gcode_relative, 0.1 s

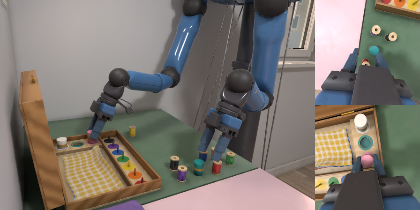R 629 -17 51, 45 1 -89, 0 -100 -1, 32. L 365 314 84, 37 0 -93, 0 -100 0, 50. Base. Camera 814 795 410, -46 -84 -29, -88 47 5

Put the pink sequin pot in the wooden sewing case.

T1 G91 G1 X0.0 Y-0.2 Z-1.5 A0.0 B0.0 C0.0 S25.6
